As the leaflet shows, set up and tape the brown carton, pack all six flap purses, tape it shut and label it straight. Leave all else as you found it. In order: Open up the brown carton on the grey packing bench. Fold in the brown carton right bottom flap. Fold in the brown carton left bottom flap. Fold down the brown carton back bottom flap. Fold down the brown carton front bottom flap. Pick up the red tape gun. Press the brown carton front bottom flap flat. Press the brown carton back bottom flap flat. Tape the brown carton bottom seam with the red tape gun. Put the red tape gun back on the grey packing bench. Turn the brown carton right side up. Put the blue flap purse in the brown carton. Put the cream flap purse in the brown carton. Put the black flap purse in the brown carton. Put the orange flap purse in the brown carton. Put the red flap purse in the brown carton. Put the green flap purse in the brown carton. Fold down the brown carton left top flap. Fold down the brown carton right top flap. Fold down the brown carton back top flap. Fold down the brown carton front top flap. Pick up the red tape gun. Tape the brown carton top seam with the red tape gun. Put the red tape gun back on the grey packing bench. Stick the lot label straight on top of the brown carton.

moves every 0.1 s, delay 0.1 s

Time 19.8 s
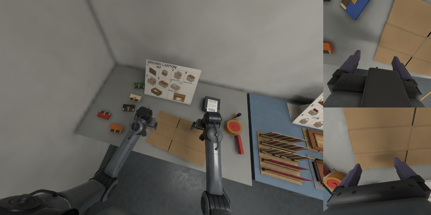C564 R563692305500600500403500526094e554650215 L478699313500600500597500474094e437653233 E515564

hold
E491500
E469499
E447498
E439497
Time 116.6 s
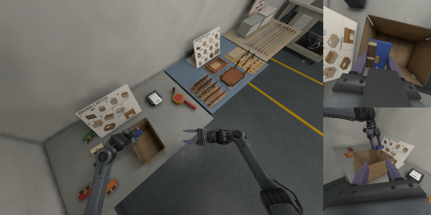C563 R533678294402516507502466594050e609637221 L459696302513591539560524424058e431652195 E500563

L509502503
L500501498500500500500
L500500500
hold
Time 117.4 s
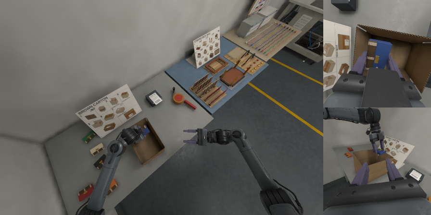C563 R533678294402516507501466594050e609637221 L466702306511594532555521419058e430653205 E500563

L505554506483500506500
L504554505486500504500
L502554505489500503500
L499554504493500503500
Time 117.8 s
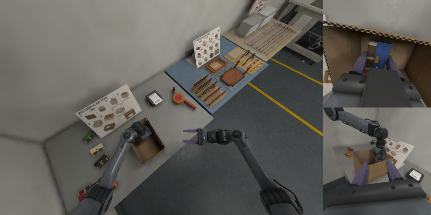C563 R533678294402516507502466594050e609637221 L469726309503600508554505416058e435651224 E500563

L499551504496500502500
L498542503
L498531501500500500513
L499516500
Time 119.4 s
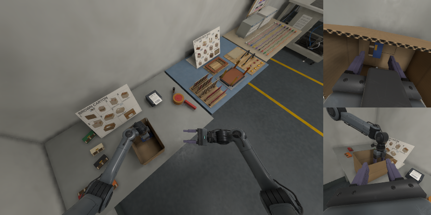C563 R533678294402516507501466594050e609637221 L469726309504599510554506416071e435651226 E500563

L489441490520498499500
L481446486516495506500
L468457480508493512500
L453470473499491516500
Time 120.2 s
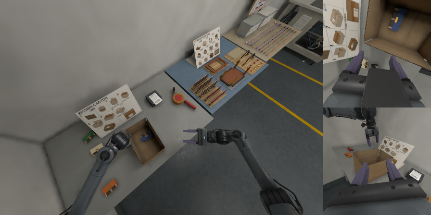C563 R533678294402516507501466594050e609637221 L438696293483596523560529425077e414649199 E500563

L442525487489500495500
L443530489490501494500
L445533491491501493500
L447535492493502494500
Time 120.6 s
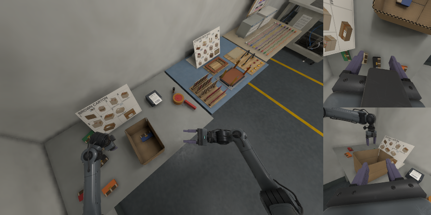C563 R533678294402516507501466594050e609637221 L414708288492599508561511421077e435652195 E500563

L449536494494502495500
L448537495495501496500
L449537497497501497500
L450538497499501498500
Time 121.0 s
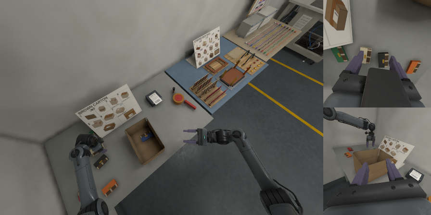C563 R533678294402516508502466594050e609637221 L391724285500600499559500419077e433653208 E500563

L450539497500500500500
L450539498501499501500
L464527499
L485510499
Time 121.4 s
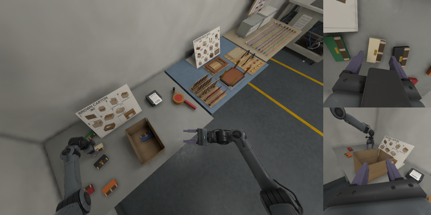C563 R533678294402516508502466594050e609637221 L370741284501600499559499420077e414649216 E500563

L500502500501500501500
hold
hold
L499508500
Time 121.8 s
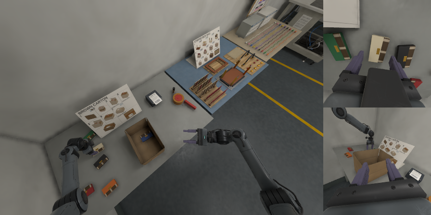C563 R533678294402516507501466594050e609637221 L368742284500600500559500420077e412648218 E500563

L500520500
L500527499500501500500
L500528500
L500519500
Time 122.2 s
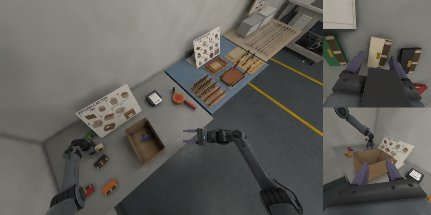C563 R533678294402516507502466594050e609637221 L368751284500600500559500419077e409646221 E500563

L500507500
hold
L500500500500500500496
hold
hold
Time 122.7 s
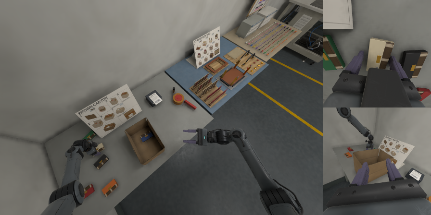C563 R533678294402516507501466594050e609637221 L368754284500600500559500419077e407645225 E500563

hold
L500500499500500500496
hold
L500500500500500500496
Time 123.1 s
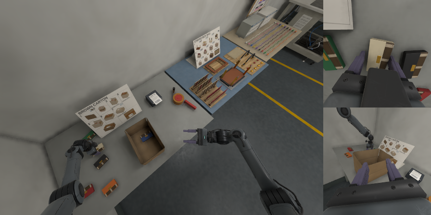C563 R533678294402516507501466594050e609637221 L368754284500600500559500419069e407645225 E500563

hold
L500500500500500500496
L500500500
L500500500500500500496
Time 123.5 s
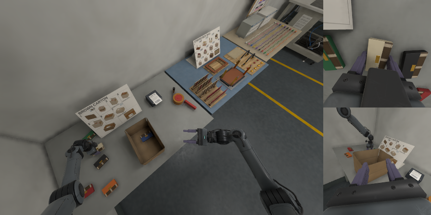C563 R533678294402516507501466594050e609637221 L368754284500600500559500419061e407645225 E500563

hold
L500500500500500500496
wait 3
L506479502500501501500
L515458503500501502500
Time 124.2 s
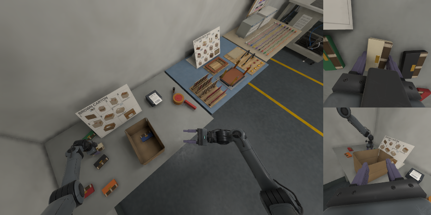C563 R533678294402516507501466594050e609637221 L368754284500600500559500419058e407645225 E500563

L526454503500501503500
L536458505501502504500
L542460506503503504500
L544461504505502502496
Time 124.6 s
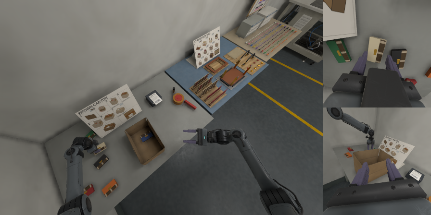C563 R533678294402516507501466594050e609637221 L379736286495600501557504418054e418650210 E500563

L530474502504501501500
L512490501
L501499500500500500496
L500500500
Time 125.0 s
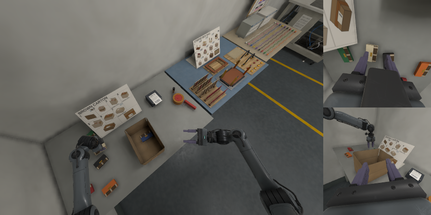C563 R533678294402516507501466594050e609637221 L391724287492599507555510417050e426652202 E500563

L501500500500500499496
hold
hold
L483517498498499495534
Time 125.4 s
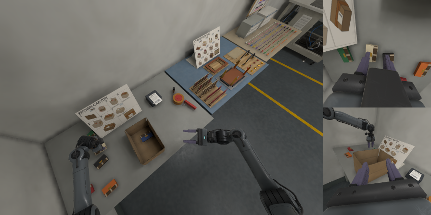C563 R533678294402516507501466594050e609637221 L391724287493600507555509417042e427652203 E500563

L468534497496498491500
L461539498496497495500
L464536498496497500500
L477522497
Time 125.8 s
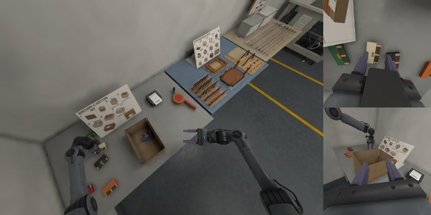C563 R533678294402516507502466594050e609637221 L380736286501600502558501418057e419651213 E500563

L492506499
hold
hold
hold
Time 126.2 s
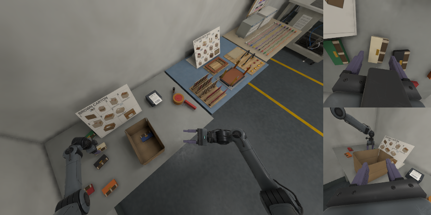C563 R533678294402516507501466594050e609637221 L374742285500600500559500419076e414649216 E500563

hold
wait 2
L500512500
L500525499
L499529499
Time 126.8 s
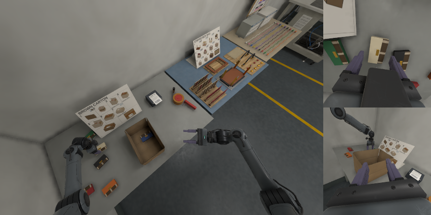C563 R533678294402516507501466594050e609637221 L374744285500600500559500419076e413648217 E500563

L498525500
L499515500
hold
hold
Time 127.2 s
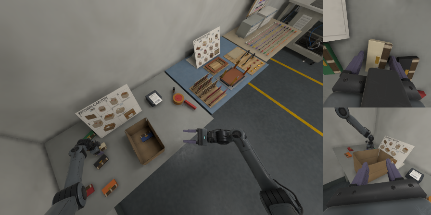C563 R533678294402516507502466594050e609637221 L374754285500600500559500419076e410646223 E500563

L501500500500500500496
hold
L500500500
hold
hold
